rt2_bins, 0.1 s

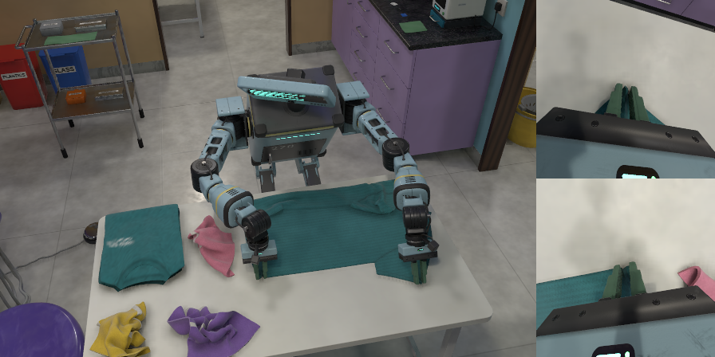R 711 -235 816, 18 -1 -98, -1 -100 1, 14. L 833 262 818, 53 0 -85, 0 -100 0, 14. Base. Camera 1802 -327 2172, -75 9 -65, 16 99 -5

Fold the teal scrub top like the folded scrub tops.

0 128 129 128 128 128 128 233 128 128 128 129 129 128 233 128 128 128
